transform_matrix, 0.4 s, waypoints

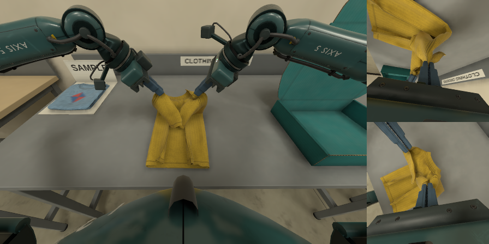R 465 -50 165, 28 50 -82, 95 -28 14, 3. L 464 77 167, 28 -51 -81, 94 30 13, 3. Base. Head 0 45. Camera 110 0 380, 71 0 -71, 0 -100 0
right matrix: 0.160 0.948 0.275 0.465 0.816 -0.284 0.503 -0.050 0.555 0.144 -0.819 0.165; gripper: 0.003
left matrix: -0.176 0.944 0.278 0.464 0.803 0.301 -0.515 0.077 -0.570 0.133 -0.811 0.167; gripper: 0.003
base: 0.000 0.000 0.000
head: -0.001 0.787

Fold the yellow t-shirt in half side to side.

right matrix: 0.122 0.959 0.255 0.440 0.834 -0.238 0.498 -0.050 0.538 0.152 -0.829 0.156; gripper: 0.000
left matrix: -0.141 0.957 0.254 0.440 0.822 0.256 -0.509 0.077 -0.552 0.137 -0.823 0.158; gripper: 0.000
